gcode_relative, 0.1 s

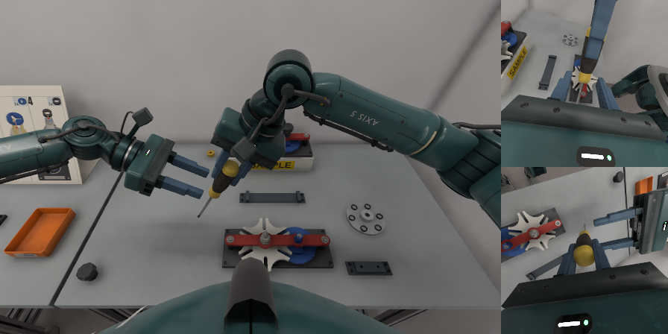R 400 46 250, -1 46 -89, 10 88 46, 29. L 406 102 224, -8 -88 -46, -100 7 4, 46. Base. Head 0 46. Camera 110 -1 570, 70 0 -72, 0 -100 0

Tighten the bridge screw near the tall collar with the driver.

T1 G91 G1 X-6.4 Y-0.7 Z1.1 A-6.7 B0.0 C0.2 S0.0
T2 G91 G1 X0.6 Y9.8 Z5.3
